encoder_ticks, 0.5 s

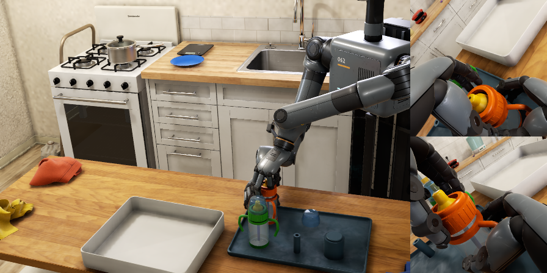R joints 16 7 -36 88 14 -25 75, 615 94 63, 16 90 -41, 98 -18 1, 52, tips 16 11 124, 27 79 125, 6 81 125, -15 76 121. L joints 97 54 -102 92 -113 55 -99, 617 104 130, -1 -1 -100, -98 -18 1, 73, tips 17 -1 124, 28 -90 125, 6 -90 125, -13 -41 62. Torso joints 690. Base. Camera 1520 1247 1021, -47 -77 -43, -84 54 -7
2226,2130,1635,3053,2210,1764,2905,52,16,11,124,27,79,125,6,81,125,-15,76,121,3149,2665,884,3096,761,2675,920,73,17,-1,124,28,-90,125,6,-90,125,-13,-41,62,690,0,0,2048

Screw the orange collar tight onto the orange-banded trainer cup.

2226,2130,1635,3052,2210,1765,2904,37,19,45,116,25,62,122,6,71,123,-15,71,120,3135,2441,921,2832,880,3087,1409,69,17,-4,124,27,-90,125,6,-90,125,-13,-41,67,690,0,0,2048
